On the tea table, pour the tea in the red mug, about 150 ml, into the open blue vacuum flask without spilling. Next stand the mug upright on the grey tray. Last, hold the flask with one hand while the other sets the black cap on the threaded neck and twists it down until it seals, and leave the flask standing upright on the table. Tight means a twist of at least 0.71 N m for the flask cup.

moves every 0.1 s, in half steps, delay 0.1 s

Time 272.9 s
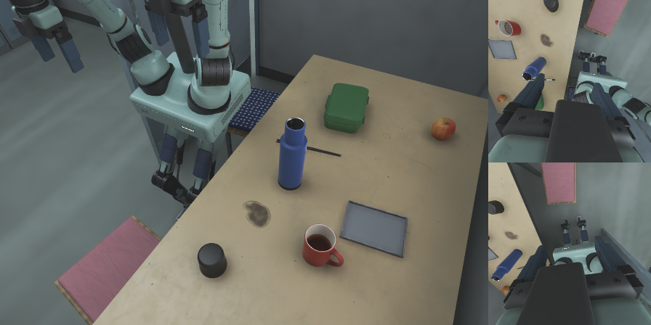C549 R389601420500600500414500551094e378571488 L465585403500600500414500551094e480564466

hold
L504508495497496499500
L510518488495490498500
L522542473488476495500
L534566456483460489500
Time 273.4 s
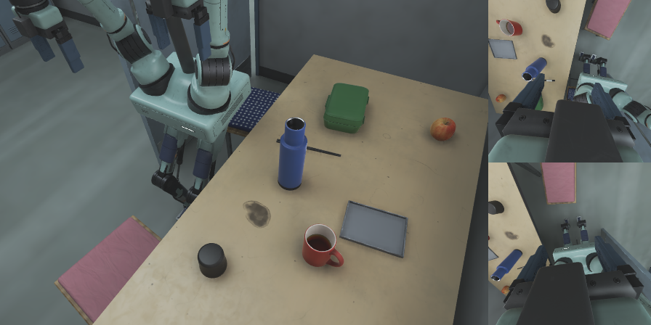C549 R389601420500600500414500551094e378571488 L466587402501600498412501548094e480564467

L547590442477448485500
L552600435472440485500
L558606432469438484500
L557606431469436484500
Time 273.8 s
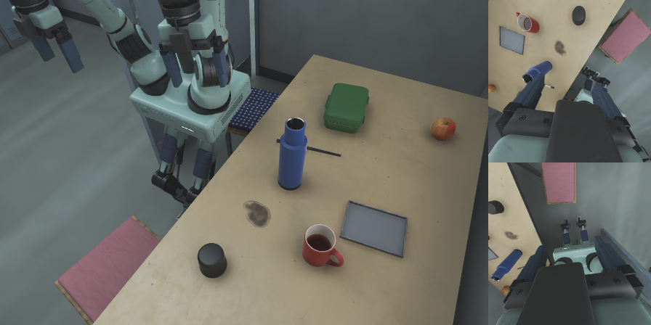C549 R389601420500600500414500551094e378571488 L474603392512598486403514517094e478563472

L558606430469436484500
L557606431469436484500
L558606432469436484500e479504450
L558606434469436482500
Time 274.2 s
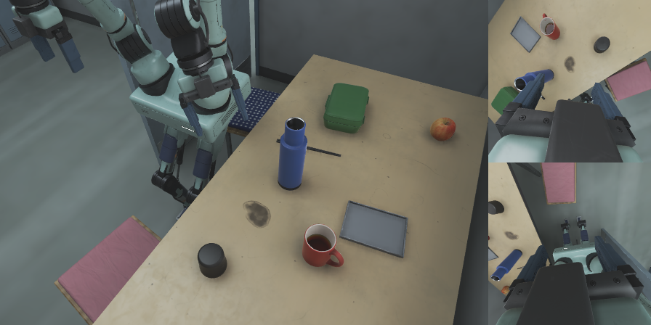C549 R389601420500600500414500551094e378571488 L485622380529593477406523475094e474563469

L558606434469436482500
L558606437469436484500
L558608437469436484500
L558606437469436484500
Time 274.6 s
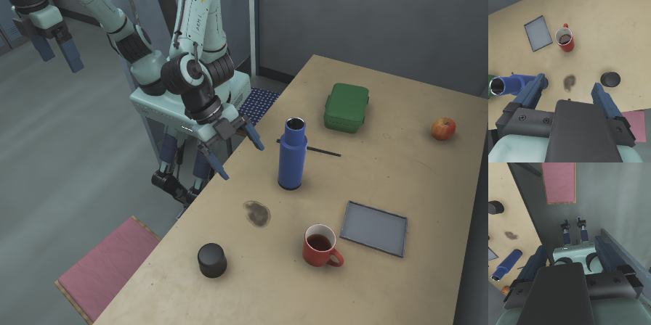C549 R389601420500600500414500551094e378572488 L495641369548584476426525437094e475566455

L558604434467436483500
L558602434467436483500
L557604435467436483500
L555606440469436482500
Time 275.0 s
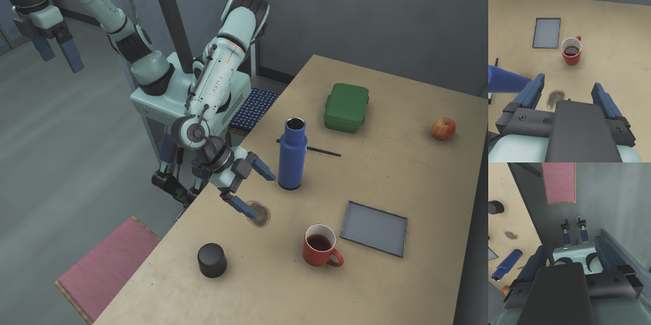C549 R389601420500600500414500551094e378572488 L506659358564575484459516410094e497582431

L559606448471442483500
L565604456475450486500
L562586468483464489500
L554560482
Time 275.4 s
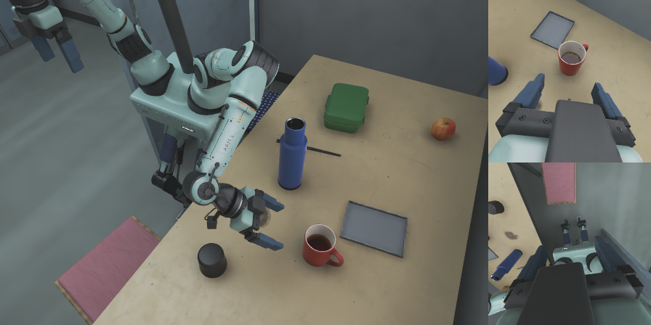C549 R389601420500600500414500551094e378572488 L516678348574567497493503400094e502603412

L535532493496494497500
hold
hold
L502500499
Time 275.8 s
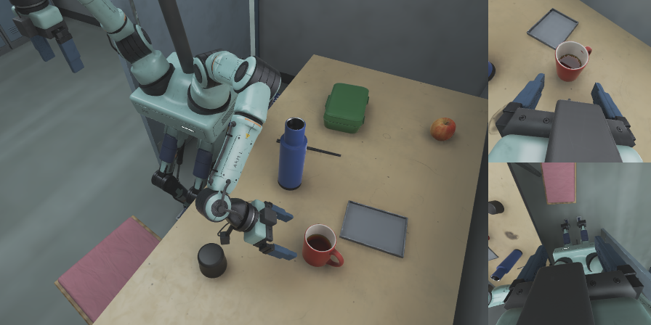C549 R389601420500600500414500551094e378572488 L522684347576565499499500400094e503611409

hold
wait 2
L507506501
L519516502e514512502
L537532501
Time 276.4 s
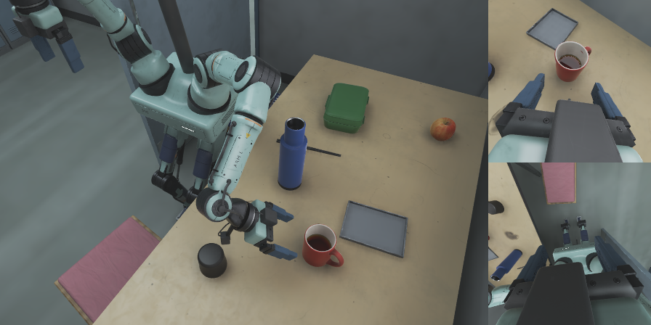C549 R389601420500600500414500551094e378572488 L522685347576565499498500400094e503611409

L552544500
L564554501
L568556501
L561552500
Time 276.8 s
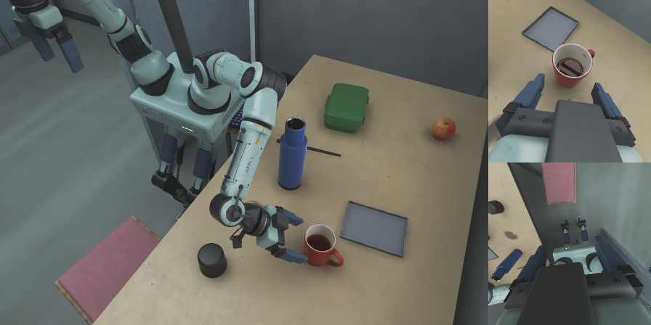C549 R389601420500600500414500551094e378572488 L530691347576565499498500400094e507615409

L554544500
L538534499
L530524501
hold
